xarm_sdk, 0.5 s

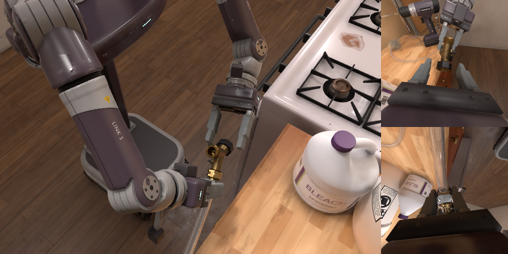R 585 -234 127, 24 62 -75, -90 -15 -41, 37. L 556 -130 152, 31 -87 -37, -94 -22 -27, 62. Camera 725 -487 777, -33 45 -83, 80 60 0
right.set_servo_cartesian([585.1, -233.6, 126.6, -151.3, 31.7, -64.8])
right.set_gripper_position(331)
left.set_servo_cartesian([556.1, -130.4, 152.1, -144.5, -62.6, -109.4])
left.set_gripper_position(565)

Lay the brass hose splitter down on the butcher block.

right.set_servo_cartesian([585.0, -233.6, 127.4, -151.1, 31.9, -64.7])
right.set_gripper_position(0)
left.set_servo_cartesian([562.6, -147.5, 144.2, -140.5, -63.8, -112.8])
